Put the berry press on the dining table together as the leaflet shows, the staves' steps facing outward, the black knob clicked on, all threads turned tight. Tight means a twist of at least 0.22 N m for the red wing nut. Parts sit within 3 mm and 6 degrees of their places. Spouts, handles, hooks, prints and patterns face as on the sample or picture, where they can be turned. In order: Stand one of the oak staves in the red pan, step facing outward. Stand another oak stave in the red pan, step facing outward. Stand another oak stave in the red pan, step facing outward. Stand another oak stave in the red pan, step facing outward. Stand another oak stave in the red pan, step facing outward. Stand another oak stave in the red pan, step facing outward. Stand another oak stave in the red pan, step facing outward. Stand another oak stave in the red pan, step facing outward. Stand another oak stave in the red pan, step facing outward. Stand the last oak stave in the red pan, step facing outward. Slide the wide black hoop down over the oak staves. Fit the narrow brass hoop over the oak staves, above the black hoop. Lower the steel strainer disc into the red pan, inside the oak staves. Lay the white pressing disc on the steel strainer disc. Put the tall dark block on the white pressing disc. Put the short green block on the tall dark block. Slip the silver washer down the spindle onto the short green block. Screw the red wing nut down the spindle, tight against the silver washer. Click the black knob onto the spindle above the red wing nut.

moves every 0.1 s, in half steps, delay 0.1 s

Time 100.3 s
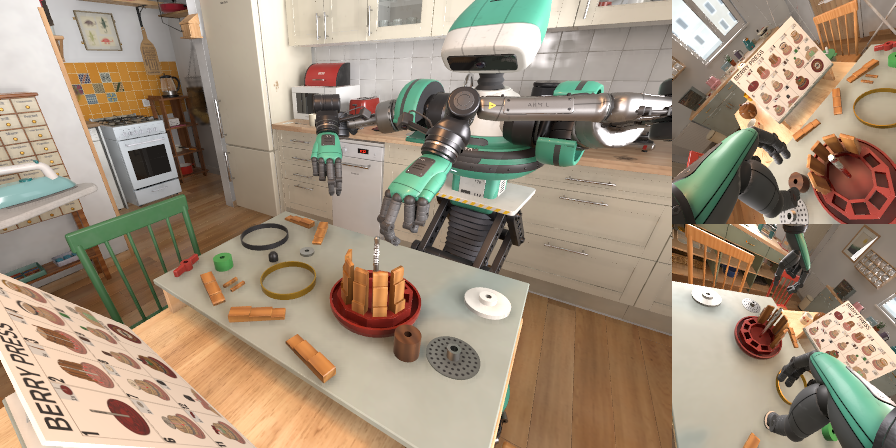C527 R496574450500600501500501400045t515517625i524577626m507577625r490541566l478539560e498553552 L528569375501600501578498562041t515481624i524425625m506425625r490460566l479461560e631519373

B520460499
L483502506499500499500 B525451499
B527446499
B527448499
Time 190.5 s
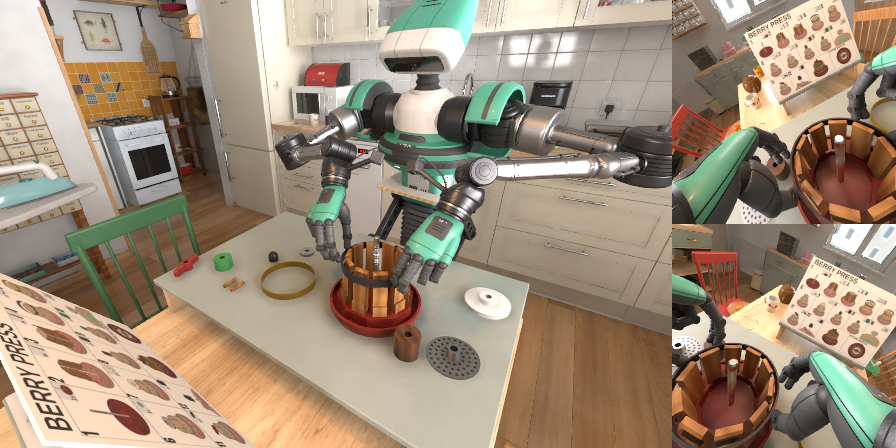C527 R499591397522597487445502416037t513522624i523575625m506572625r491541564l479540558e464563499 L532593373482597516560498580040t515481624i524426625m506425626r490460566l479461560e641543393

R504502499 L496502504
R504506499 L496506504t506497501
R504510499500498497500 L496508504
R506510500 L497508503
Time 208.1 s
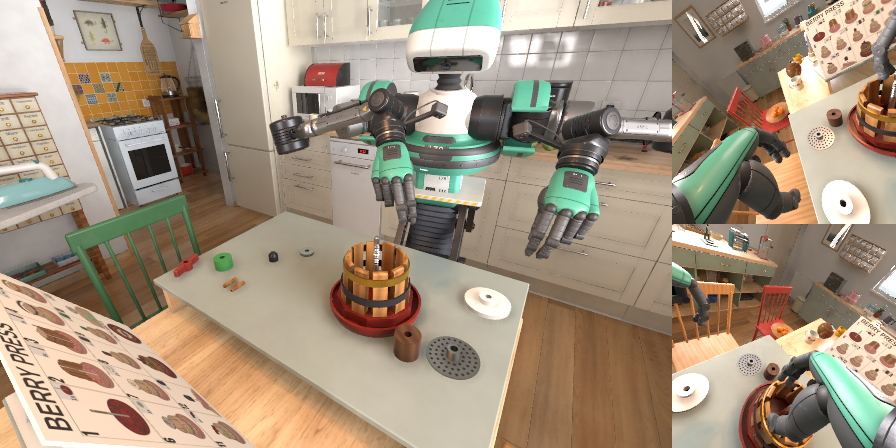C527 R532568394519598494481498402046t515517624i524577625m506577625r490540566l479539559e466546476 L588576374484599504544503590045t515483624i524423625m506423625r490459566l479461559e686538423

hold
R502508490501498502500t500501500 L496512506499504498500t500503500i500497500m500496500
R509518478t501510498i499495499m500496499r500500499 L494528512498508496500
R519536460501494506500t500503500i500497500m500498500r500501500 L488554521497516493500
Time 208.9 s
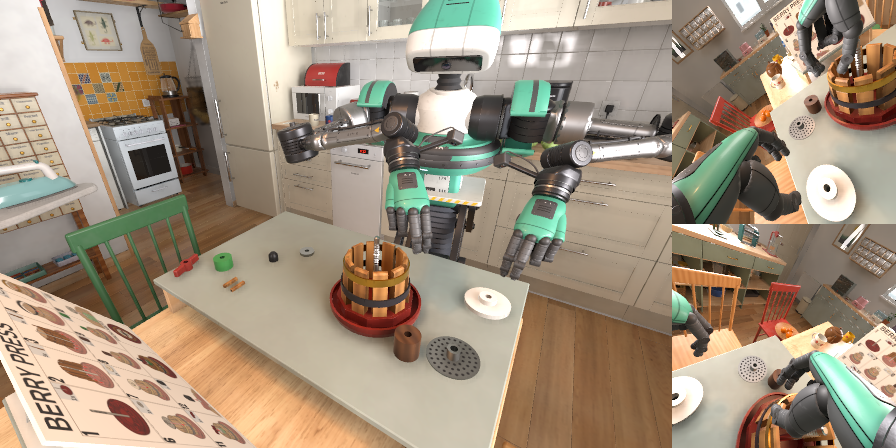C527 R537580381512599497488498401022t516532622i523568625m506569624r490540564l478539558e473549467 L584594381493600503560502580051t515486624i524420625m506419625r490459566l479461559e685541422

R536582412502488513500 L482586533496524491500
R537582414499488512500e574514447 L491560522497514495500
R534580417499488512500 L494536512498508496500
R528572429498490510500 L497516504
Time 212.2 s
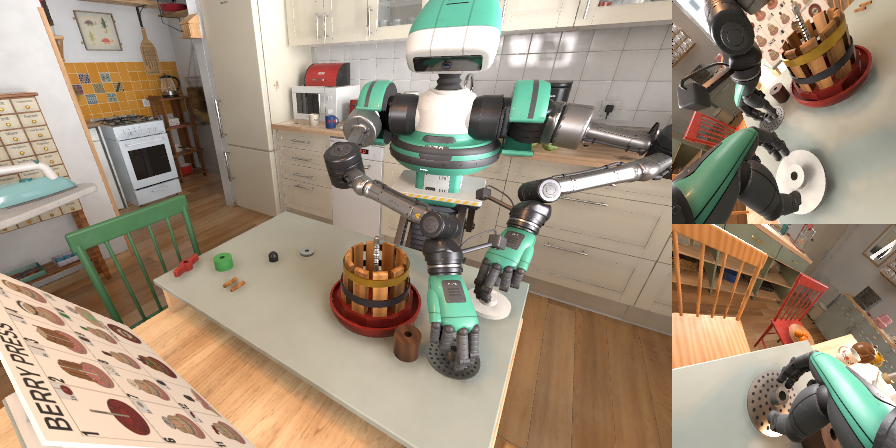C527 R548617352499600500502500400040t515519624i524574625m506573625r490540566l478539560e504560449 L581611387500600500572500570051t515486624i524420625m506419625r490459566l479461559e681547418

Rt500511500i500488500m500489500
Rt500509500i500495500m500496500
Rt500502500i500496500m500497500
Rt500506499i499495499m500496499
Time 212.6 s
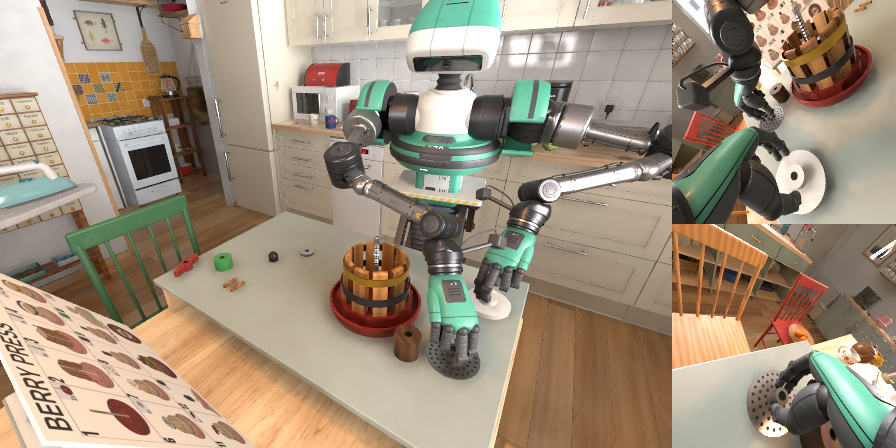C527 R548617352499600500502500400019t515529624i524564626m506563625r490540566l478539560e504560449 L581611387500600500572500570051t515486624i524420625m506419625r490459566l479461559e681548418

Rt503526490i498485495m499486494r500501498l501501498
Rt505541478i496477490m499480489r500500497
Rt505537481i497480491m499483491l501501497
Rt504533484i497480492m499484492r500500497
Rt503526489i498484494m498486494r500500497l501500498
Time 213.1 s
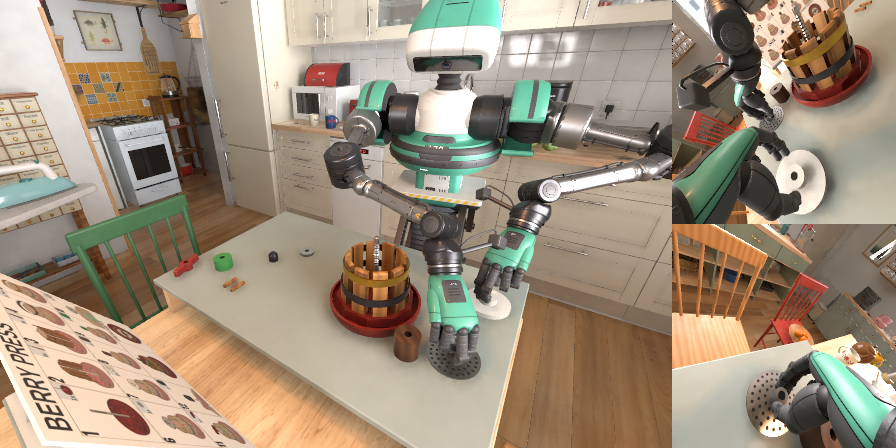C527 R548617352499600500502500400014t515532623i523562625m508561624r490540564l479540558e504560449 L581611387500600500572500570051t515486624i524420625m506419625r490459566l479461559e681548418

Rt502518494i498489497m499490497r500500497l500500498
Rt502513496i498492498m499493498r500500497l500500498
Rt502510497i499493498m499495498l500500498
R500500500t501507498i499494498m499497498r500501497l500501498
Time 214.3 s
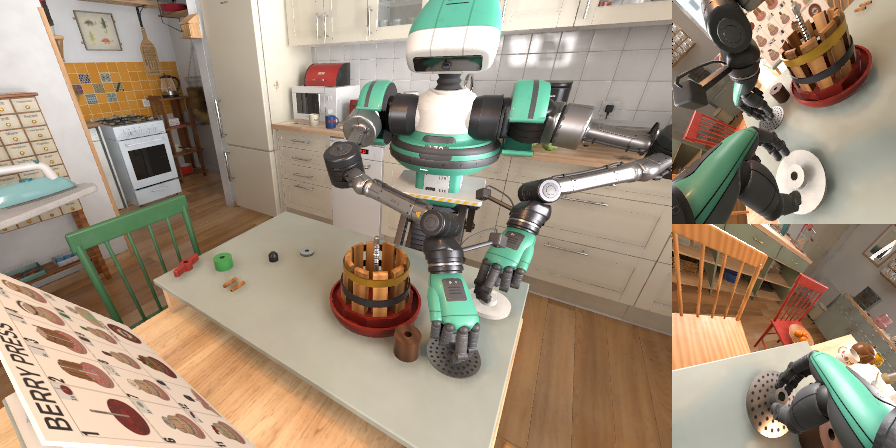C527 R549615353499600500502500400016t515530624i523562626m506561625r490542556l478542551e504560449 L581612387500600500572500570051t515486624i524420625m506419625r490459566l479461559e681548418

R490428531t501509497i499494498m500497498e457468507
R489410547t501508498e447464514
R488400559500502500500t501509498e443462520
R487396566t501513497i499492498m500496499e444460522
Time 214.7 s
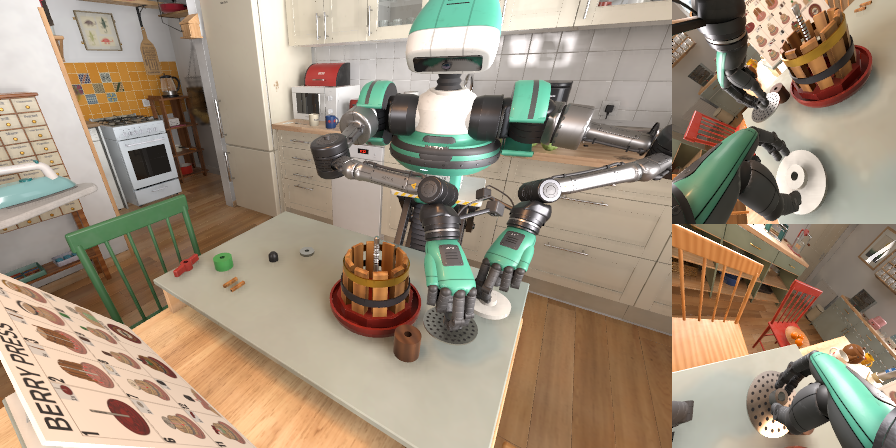C527 R547600360499600499502499400016t515530624i524562626m506561625r489543556l478542551e495554451 L581611387500600500572500570051t515486624i524420625m506419625r490459566l479461559e681548418

R482396569t501516495i499491497m500495498e446460526
R477400568503502501500t501515495e449462529
R467410566t501512497i499492498m500495498e451464532
R452426563t501510498i499493498e448472540
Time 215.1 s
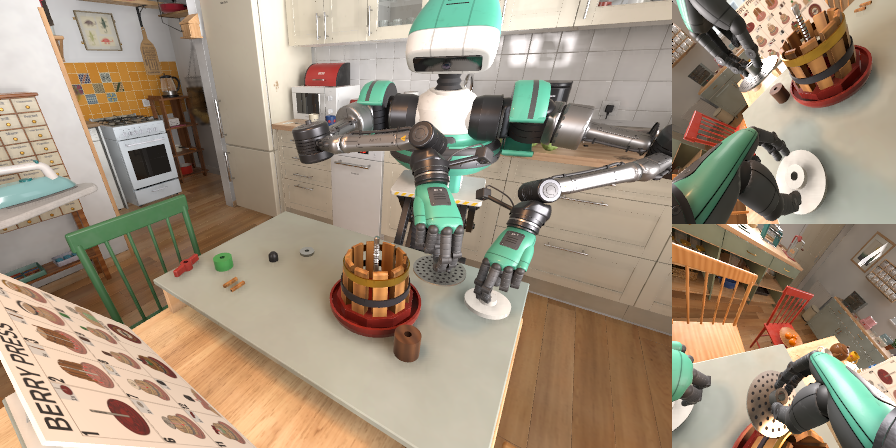C527 R543580373499600499500499400015t515531624i524562626m506561625r489543556l478542551e484546456 L581611387500600500572500570051t515486624i524420625m506419625r490459566l479461559e681548418

R429444556502502499500t501509498m500496499e443482552
R410462547t501508498i499494498m500497499e439490562
R406480540t501506498i499495498m500498499e444498564
R417492531t501505499i499496499r500500501l501499501e455502559
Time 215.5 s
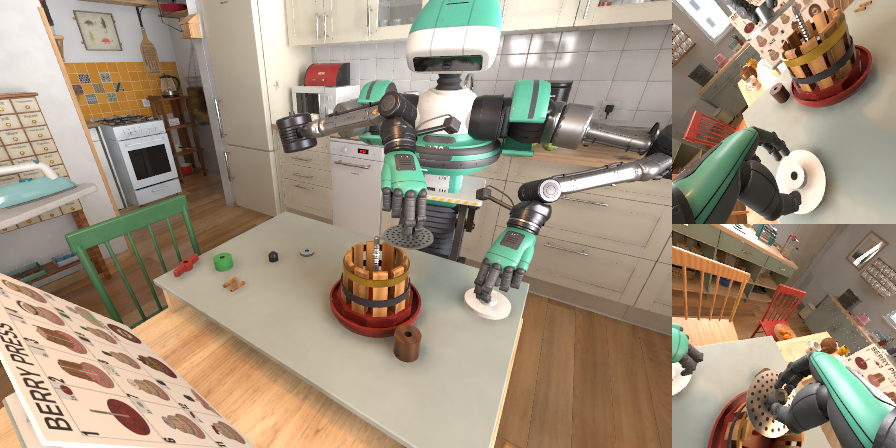C527 R528570384499600499499499400016t515530624i524561626m506561625r489543556l478542551e472542467 L581612387500600500572500570051t515486624i524420625m506419625r490459566l479461559e681547418

R440500522t501504499i499497499m500499500r500499502l501499502e470502543
R464504513t501507498i499496499r500499503l501498503
R483504506t501508498l500499501
R494500501t501507498m500498499
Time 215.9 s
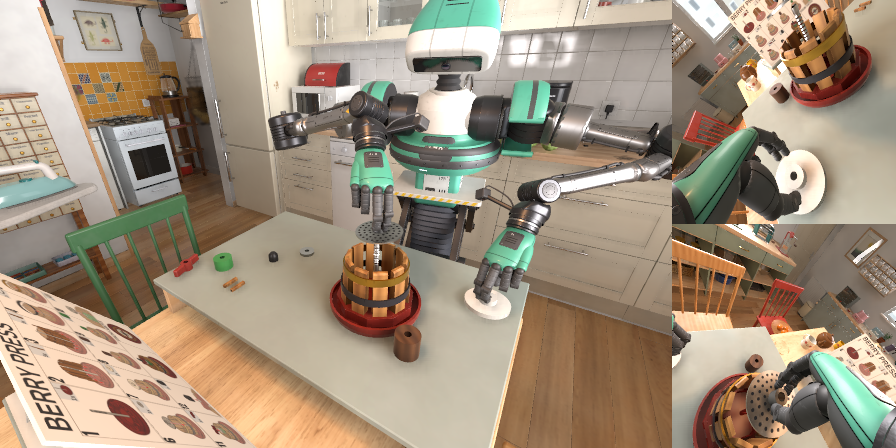C527 R517570389499600500499500400017t515530624i524562626m506561626r490542558l478541553e465543476 L580612387500600500572500570051t515486624i524420625m506419625r490459566l479461559e681548418

R498500501500502500500r500501499
hold
Rt501508498i499495498
R500498500t501509498i499494498m500497498r500500499l501501499
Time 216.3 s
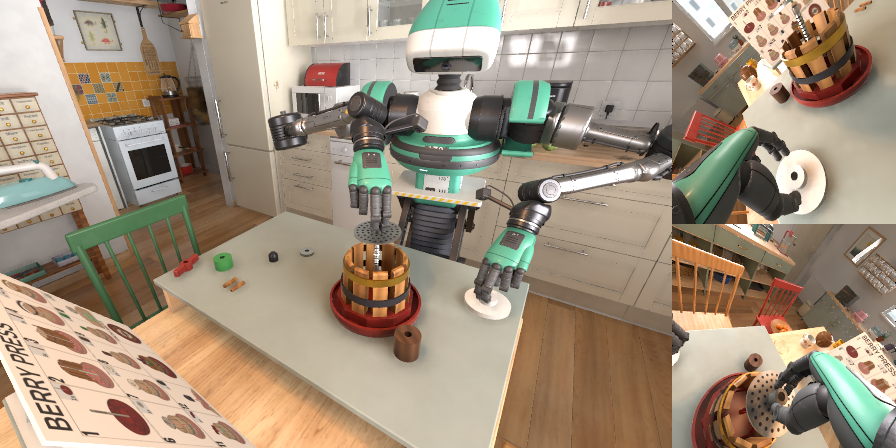C527 R517571389499600500498500400017t515530624i524562626m506561626r490542558l478541553e465543477 L581611387500600500572500570051t515486624i524420625m506419625r490459566l479461559e681548418

Rt501510497m500496498
R500500500499500503500t501512497i498493498m500495498r500501498 L500502500
R501502502t502514496i498492497l500500499 L500510500
R504504503497500504500t502514496i498491497m500495498 L500518500
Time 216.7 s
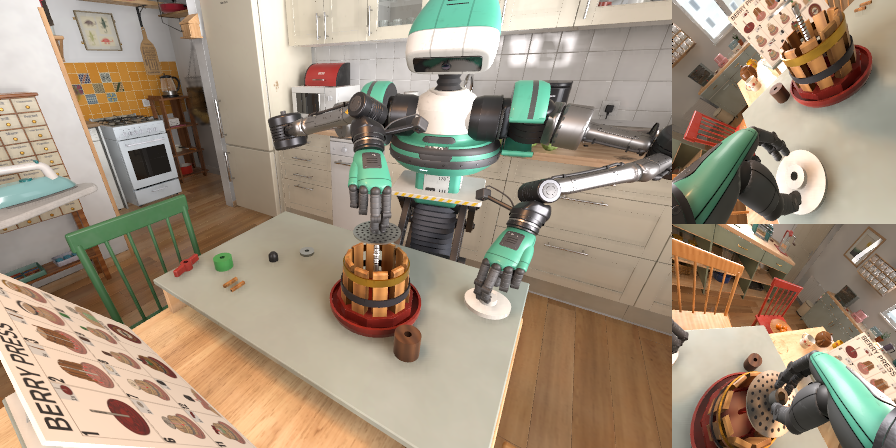C527 R517571389498600499498499400016t515530624i524562626m506561625r490543557l479541552e465543477 L580612387500600500572500570051t515486624i524420625m506419625r490459566l479461559e681548418

R504504503497500504500 L501524502
R503506501497500504500 L501524502
R499506498499500503500 L499518503
R498508496 L498510501
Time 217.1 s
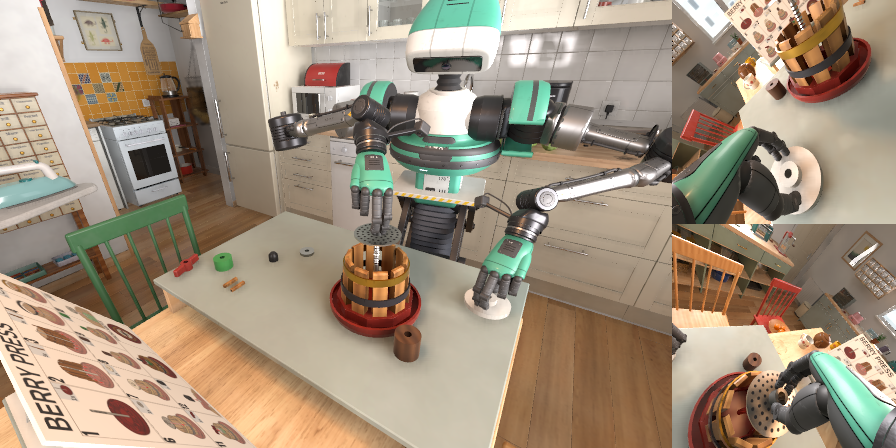C527 R517572389496600498498498400016t515530624i524562625m506560625r490543556l478541551e465544477 L581617387500600500572500570051t515486624i524420625m506419625r490459566l479461559e680549418

R499510498 L500504500
R500508500 Li500499500
hold
R500500500 Lt500501501
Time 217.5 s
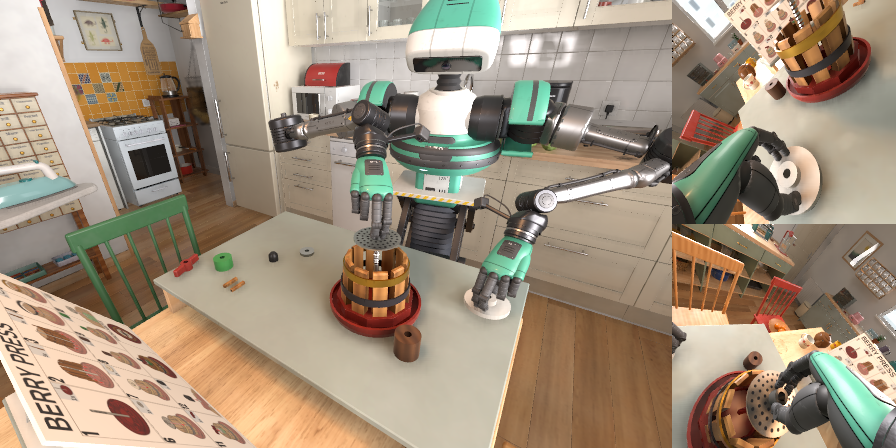C527 R517574388496600498498498400016t515530624i524562625m506560625r490543556l478541551e465544477 L580617387500600500572500570051t515486624i524421625m506420625r490459566l479461559e680550418

Li500499500
hold
hold
R500508500 Lt500498500i500503500m500502500
R500522500 Lt500492500i500509500m500508500
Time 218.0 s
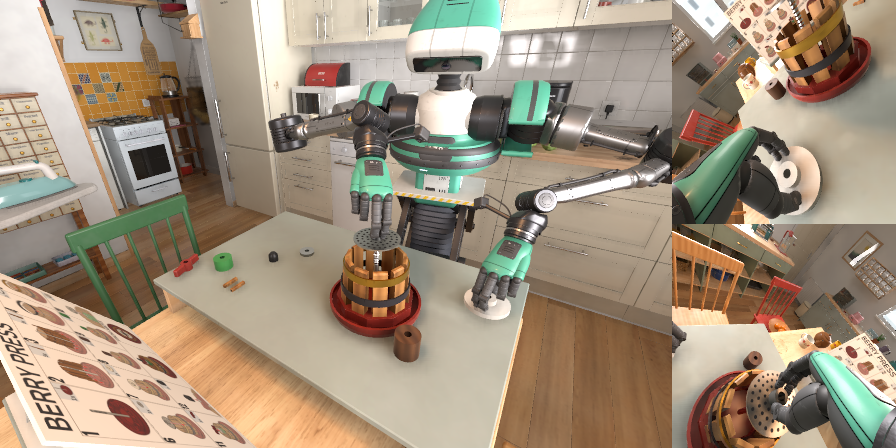C527 R517574388496600498498498400016t515530624i524562625m506560625r490543556l478541551e465545477 L580617387500600500572500570051t515486625i524420625m506419625r490459566l479461559e680550418

R501538502 Lt500488500i500512500m500512500
R500548500 Lt500498499i500501500m500501500
R500554500 Lt502476494i499510498m500509497r500500498l500500499
R499556498 Lt505457483i498520494m499519493r500500497l501500497
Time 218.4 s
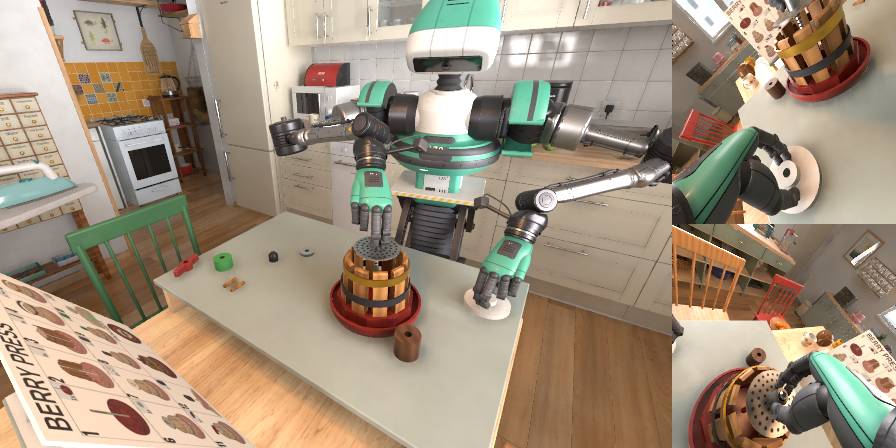C527 R517581389496600498498498400016t515530624i524562625m506560625r490543556l478541551e465548478 L581617387500600501572499570037t515480625i524429625m506429625r490459566l479461559e680550418

R502552499 Lt507447472i497529490m499527489
R501544502e501512506 Lr500500497
R501530502 Lt506455476i496525491r500500497l501500498
R500518500 Lt505460481i495521493m499521492l500500498
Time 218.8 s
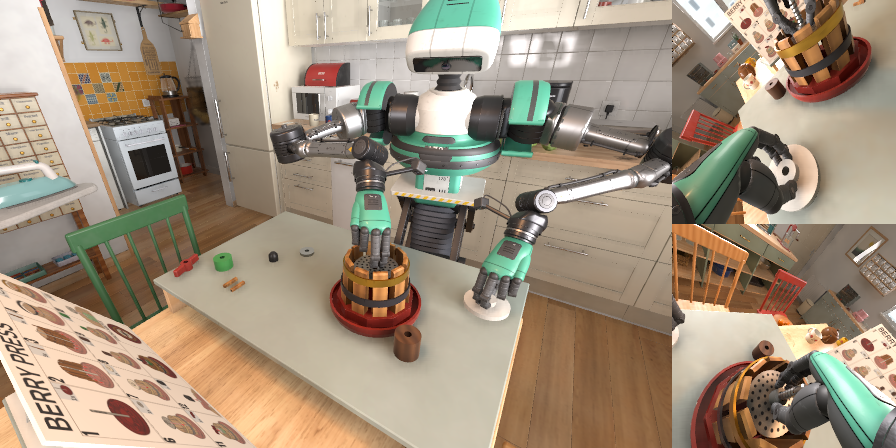C527 R517592388496600498498498400016t515530624i524562625m506560625r490543556l478541551e465552479 L580617387500600500572500570025t515472623i525433624m507431624r490459563l479461557e680550418

Lt504467486i496517495m499517494r500500497l500500498
Lt504474491i497513497m499513496l500500498
Lt503482495i499510498m499510498r499500497l500499498
Lt502490498i499506499m500506499l500499498
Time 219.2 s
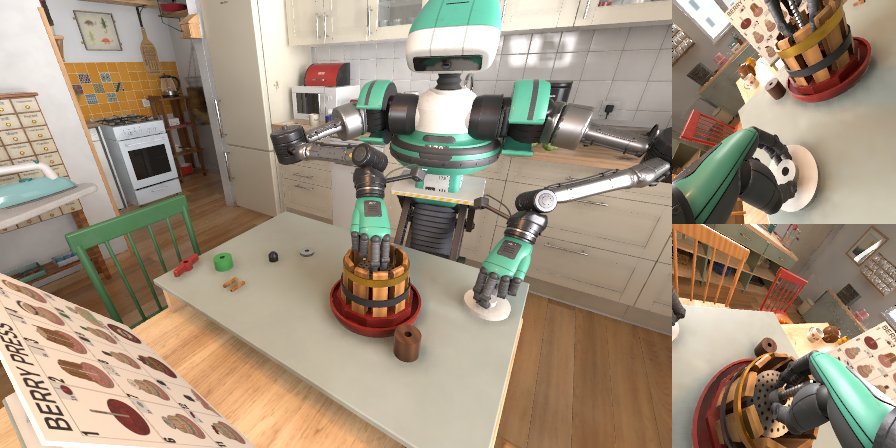C527 R517595388495600498498498400016t515530624i524562625m506560625r490543556l478541551e465553480 L580617387500600500572500570026t515472623i524432625m506431624r491460560l479461554e680549418

R500500500t501510497i499493498m500496498 Lt501494499i499503499m500503499r500499497l500499498
Rt500504499i500498499m500499499 Lt501496499i499502499m500502499r500499498
Rt500499500i500501500m500501500 Lt501495499r500498499l500499499
Rt500499500i500501500m500501500 Lt501490498i499505499m500505499l500499500
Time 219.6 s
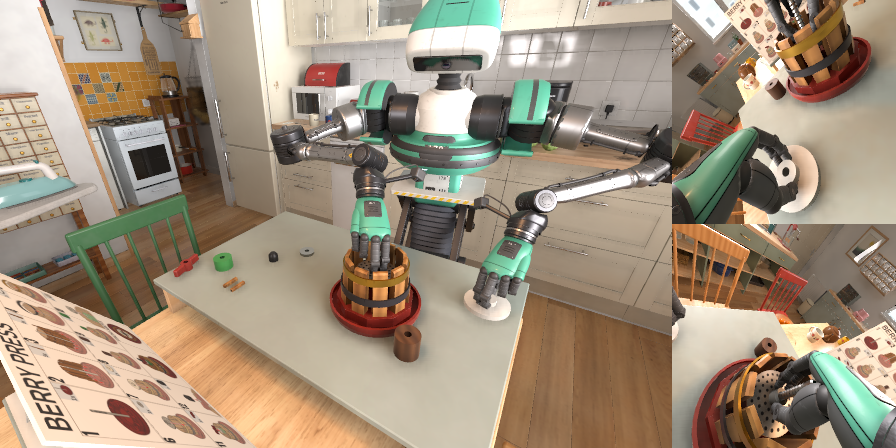C527 R517595388495600498498498400016t515530624i524562625m506561625r490543556l478541551e465553480 L580617387500600500572500570028t515474624i524431625m506430625r490459557l479460552e680549418

Rt500498500i500502500m500502500 Lt502482495i499509498m500509497r500499501
R500498500t500497500i500504500m500504500r500499501l500500501 Lt503472490i498514496m500514495
Rt500496500i500506500m500507500r500498503l500500503 Li498514496r500499500
Rr500499503l500499503 Li498514496
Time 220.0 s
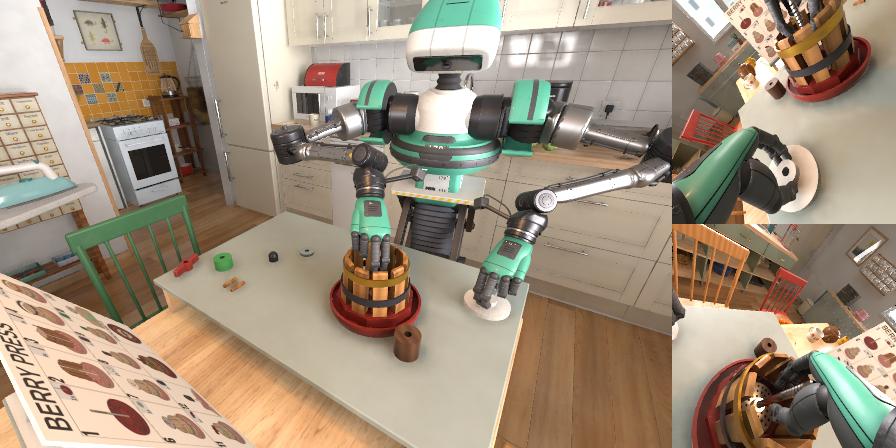C527 R517595388495600498498498400021t515528624i524564625m506563625r490543556l478541551e465553480 L580617387500600500572500570027t515473624i524432625m506431624r490458557l478459552e680549418

Rr500498506l501498505 Lt503474492r499499499
Rr500499505l501499503 Lt502476492i498513497m499512496l500499499
Rr500500504l500500503 Lt502479493i498511497
Rr500500502l500500502 Lt502482495i499510498m500510497r500500499
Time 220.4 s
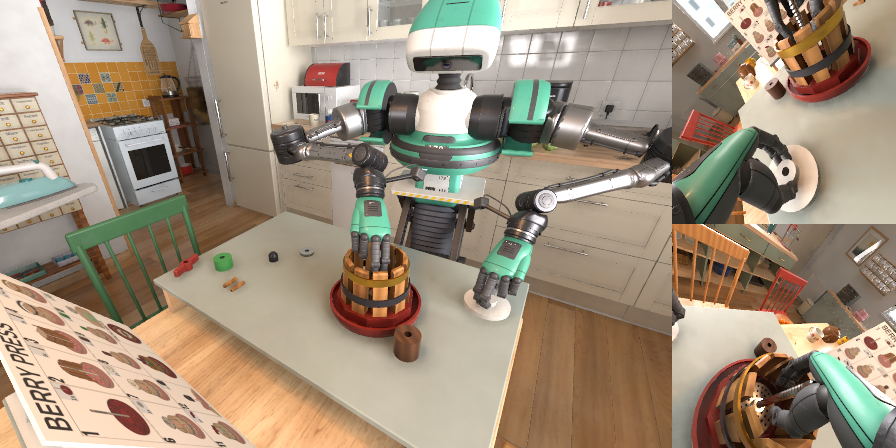C527 R517595388495600498498498400029t515525624i524569625m506569625r490540562l478540556e465553480 L580617387500600500572500570026t516473624i524432625m506431624r490457557l478458551e680549418

R500498500r500500502 L500502500t501485496i499508498m500508498
R500490500l501500501 L500494500t501486497
R500480500r500500502l501500501 L498482501t501487497i499506499m500507498
R500466500 L487458500500502500500t501490498i499505499m500505499
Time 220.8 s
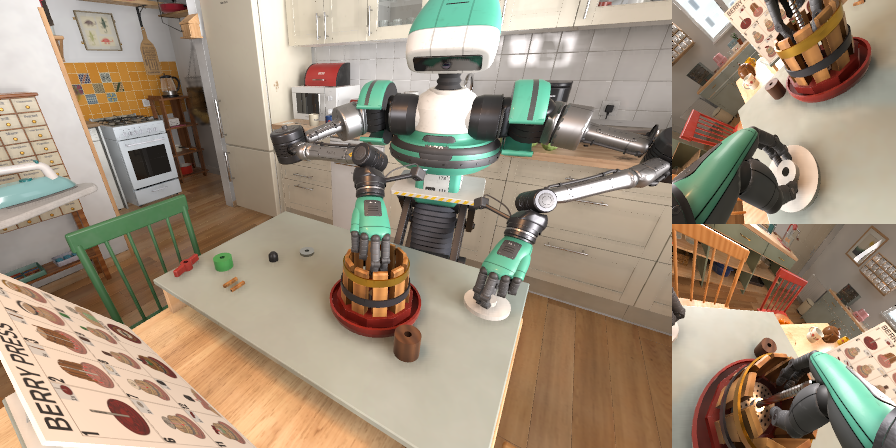C527 R517594388495600498498498400029t515525624i524569625m506569625r490541565l478540558e465553480 L580617387500600500572500570027t515474624i524432625m506431625r490457556l478458551e680549418

R500450500 L472436502500504500500t501492498i499503499m500504499
R500436500l500499501 L453416503500508500500e469488468
R500426500 L437404503500510500500i499504499e453488456
R498418501500498500500 L426396502500510500500t500489497i499506499m500506498e437486448
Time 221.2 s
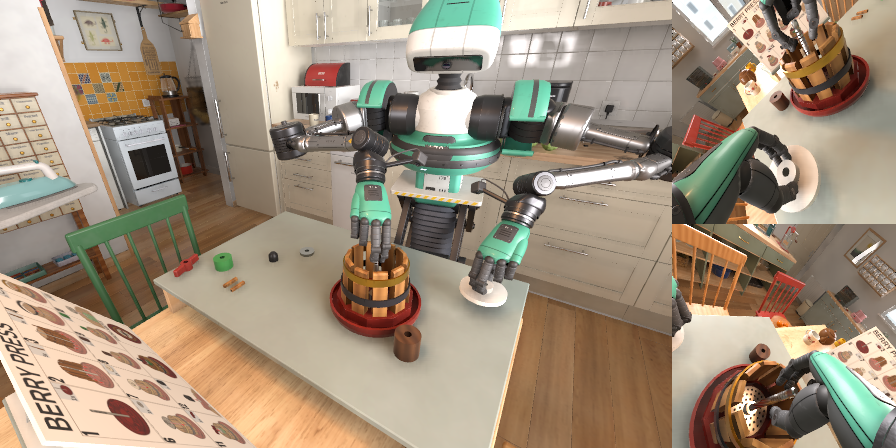C527 R517585388495600498498498400029t515525624i524569625m506569625r490541566l479539559e465549479 L575605387500600500573500568028t516474624i523431625m506431625r490457556l478458551e677548415

R496412502500494500500 L421396502500510500500t501484495i499508498m500508497e428484446
R492418511502490499500 L417400502500512500500t501483495i499509498e421480447
R483430521502486499500 L413406504500512500500m500509497
R468454540502484499500 L402420504500512500500t501482495i499509498m500510497
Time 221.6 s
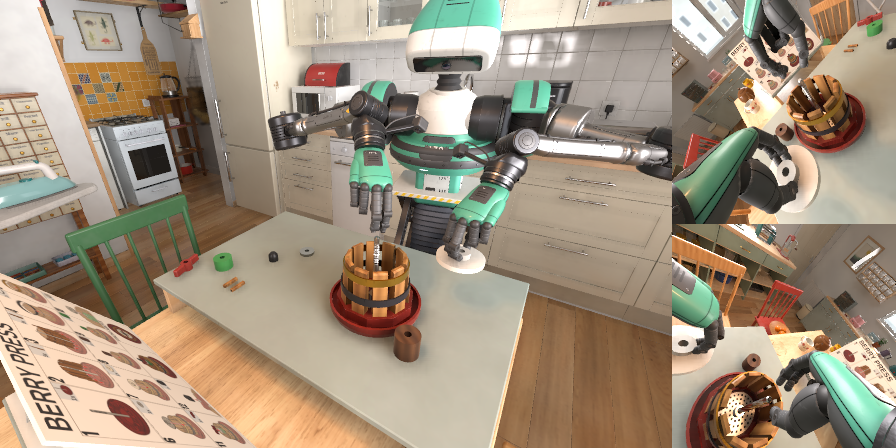C527 R516568389496600498502498400029t515525624i524569625m506569625r490540566l479539560e464543478 L559584387500600500578499562027t515473624i523432625m506431625r490457556l478458551e663544404

R454482557501482497500e466494569 L394438506500512500500
R440510573503480496500 L385458504500510500500
R431526584501480497500 L383476505498510501500t501483496m500509497
R428538590504482498500 L396492505498510501500t500484496i499508498m500508497
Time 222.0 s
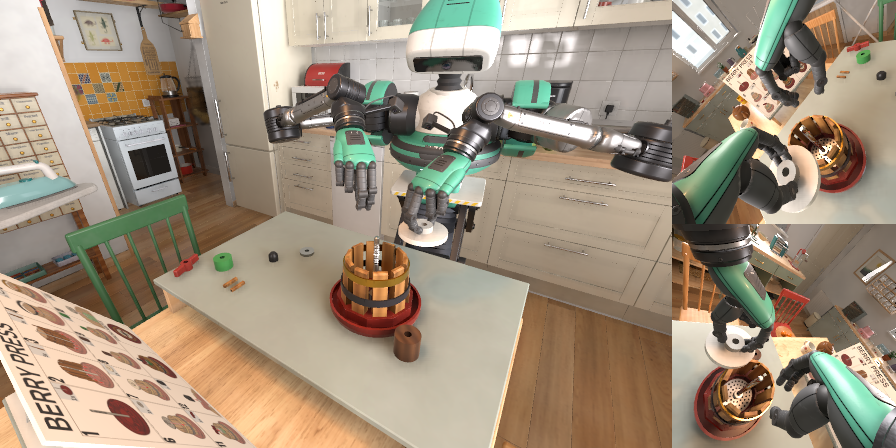C527 R508563400497600498515499401029t515525624i524569625m506569625r490540566l479539560e458541491 L538571388501600501583499555027t515473624i524432625m506431625r490457556l478458551e641541395

R429538589504482498500 L417500502499508503500t500485496i499507498e423492497
R439536580502484499500 L447504501t500487497i499506499m500507498
R448530567502486499500 L473506499t501488497
R463520548502490499500 L490504498t501489497i499505499m500506498
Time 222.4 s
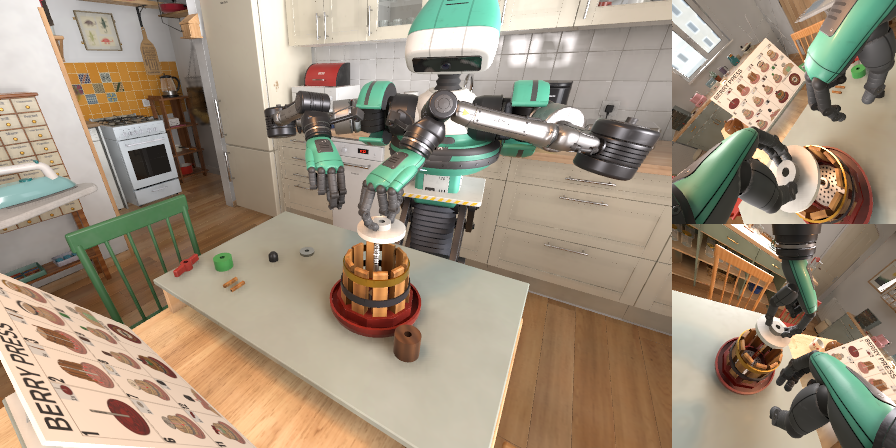C527 R493571418498600499527499404029t515525624i524569625m506569625r490540566l479539560e454542516 L520570389501600501586499550027t515474624i524432625m506431625r490457556l478458551e624539394

R476514529502494499500 Lt501490498
R489508514502496499500 Lt501491498i499504499m501505498
R494504505 L500502500
hold
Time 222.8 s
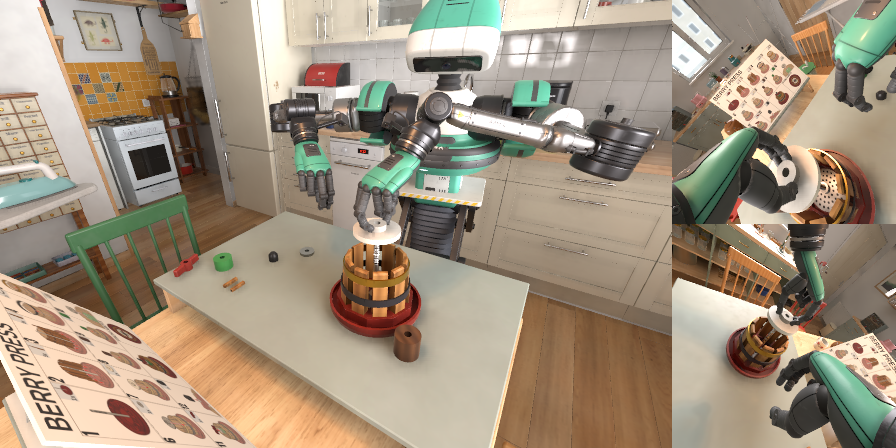C527 R488574425499600500533500406029t515525624i524569625m506569625r490540566l479539560e455541526 L518571388500600500586500551028t515474624i524432625m506431625r490457556l478458551e623539394

Lt501490498
hold
Lt501489497i499505499m500506498
hold
L503500501
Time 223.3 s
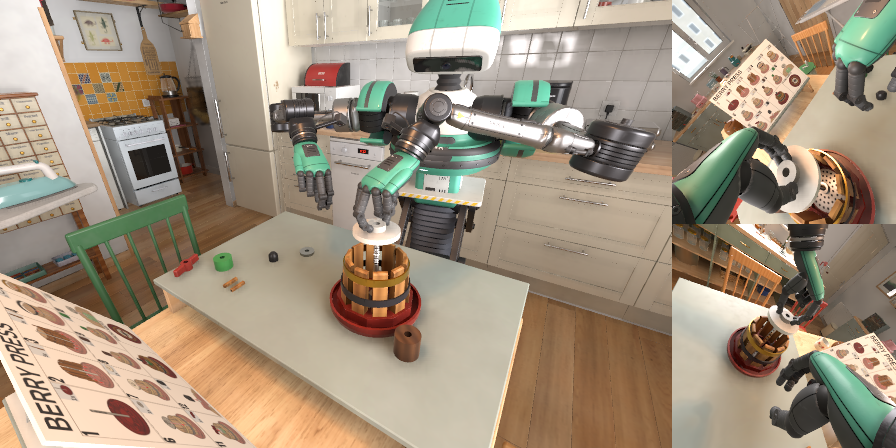C527 R488574425499600500533500406029t515525624i524569625m506569625r490540566l479539560e455541527 L518571389500600500586500551028t515474624i524432625m507431625r490457556l478458551e623540394

L503502501
L503504501502500499500t501487497i499506499m499507498
L503506501t501486497
L502508499
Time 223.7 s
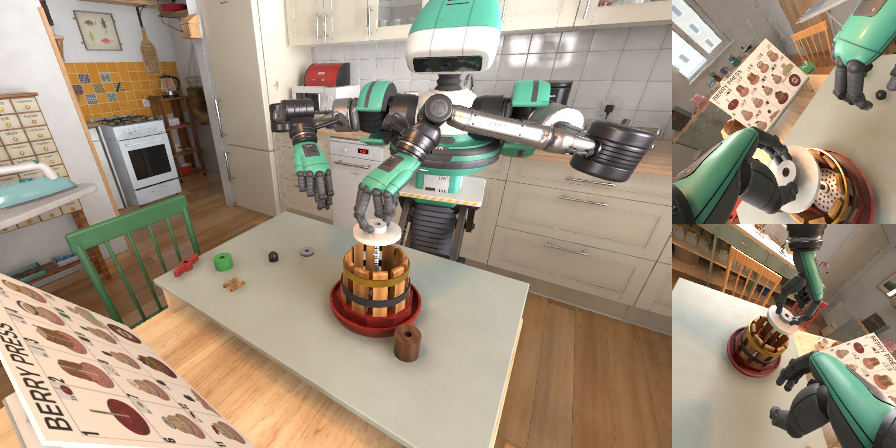C527 R488574425499600500533500406029t515525624i524569625m506569625r490540566l479539560e455541526 L519572389500600501586499551028t515474624i524432625m507431625r490457556l478458551e623540394

L499508498t501487497i499506498
L499510498t501489497
L500510500t501490498i499505499m500506498
Lt501491498
